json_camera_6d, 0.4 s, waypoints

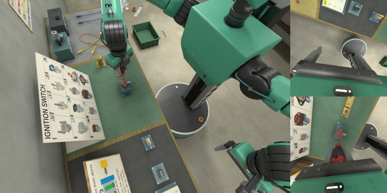R -108 -125 673, -3 44 90, 65 -68 35, 32. L 281 226 467, -3 44 90, -49 -79 37, 110. Base. Camera 765, 3 -44 -90
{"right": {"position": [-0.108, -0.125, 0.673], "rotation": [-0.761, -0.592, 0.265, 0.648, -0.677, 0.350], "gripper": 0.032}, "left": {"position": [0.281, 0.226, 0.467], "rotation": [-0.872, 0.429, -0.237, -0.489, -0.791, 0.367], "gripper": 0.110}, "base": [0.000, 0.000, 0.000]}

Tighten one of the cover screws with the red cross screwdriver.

{"right": {"position": [-0.108, -0.128, 0.668], "rotation": [-0.927, -0.350, 0.138, 0.375, -0.828, 0.416], "gripper": 0.007}, "left": {"position": [0.281, 0.226, 0.467], "rotation": [-0.872, 0.429, -0.237, -0.489, -0.791, 0.368], "gripper": 0.110}, "base": [0.000, 0.000, 0.000]}
